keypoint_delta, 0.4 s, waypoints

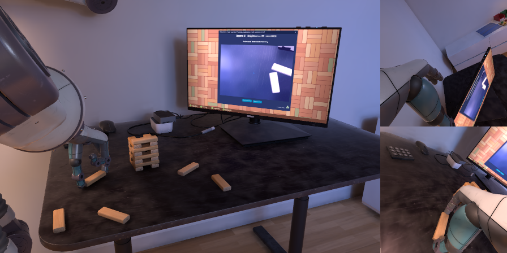R -275 399 764, -1 100 -1, 46 1 89, 45, tips 21 14 153, 22 105 155, 9 54 88. L 101 -175 1161, 0 100 0, -86 0 -50, 119, tips 21 14 152, 30 -130 154, 6 -130 154. Camera 424, 0 32 95, 100 1 0

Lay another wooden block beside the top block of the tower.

R514430518504500514498500483t501510500i501490500m500500494 L500500500t500500500i500500500m500500500
